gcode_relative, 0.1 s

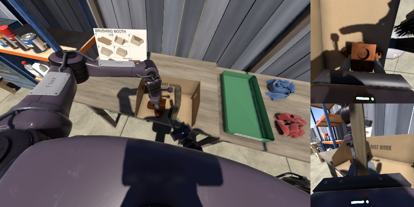R 367 -41 102, 79 61 0, 61 -79 0, 29. L 470 58 66, 0 -17 -99, -100 0 0, 56. Base. Camera 123 12 677, 49 9 -87, 19 -98 0

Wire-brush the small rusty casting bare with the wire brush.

T1 G91 G1 X0.0 Y0.0 Z0.0 A0.0 B0.0 C0.0 S0.0
T2 G91 G1 X-0.6 Y-0.1 Z0.0 A0.0 B0.0 C-6.9 S46.1
